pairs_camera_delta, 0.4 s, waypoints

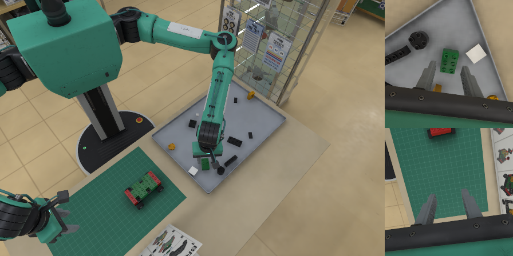R -360 273 713, 19 38 90, 68 61 -40, 46. L 55 132 1000, -1 55 83, -100 6 -5, 46. Base. Camera 963, 1 -55 -84

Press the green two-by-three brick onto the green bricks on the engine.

R: position x=+0 y=+0 z=+0 | L: position x=-1 y=+15 z=+23 rotation rx=+0.1 ry=-0.1 rz=+0.0 grip=-40 | base forward=+0 left=+0 turn_left=+0.0
